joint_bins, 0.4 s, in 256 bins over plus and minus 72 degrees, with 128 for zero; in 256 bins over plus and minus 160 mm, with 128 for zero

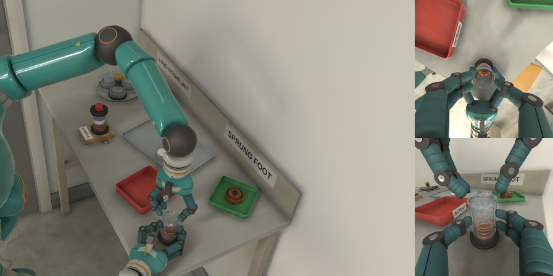R joints 60 62 -59 118 141 11 9, 517 -18 36, 54 83 -14, 84 -54 0, 39, tips 0 -29 145, 12 27 146, -12 27 146. L joints 139 36 -105 84 -62 72 35, 519 -13 99, 0 1 -100, 84 -54 0, 36, tips 0 27 146, 12 -27 147, -12 -27 147. Torso joints 381. Base. Camera 380 -722 942, 21 74 -63, 98 -17 13

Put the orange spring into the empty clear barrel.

128 128 128 128 128 128 128 48 128 128 128 128 128 128 128 128 128 129 145 127 139 126 130 123 111 128 131 128 128 126 128 128 126 128 128 128 128 128
